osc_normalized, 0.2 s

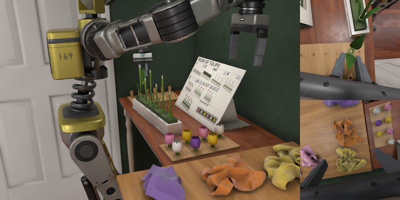R 418 -400 393, -8 0 -100, 0 100 0, 110. L 359 492 166, -10 -37 -92, -96 27 0, 23. Base. Camera -81 -1122 546, 27 91 -31, 96 -29 -4

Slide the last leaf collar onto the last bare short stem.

[0.000, 0.000, 0.000, 0.000, 0.000, 0.000, -1.00, 0.036, -0.053, 0.131, 0.001, -0.006, -0.222, 1.00, 0.000, 0.000, 0.000]
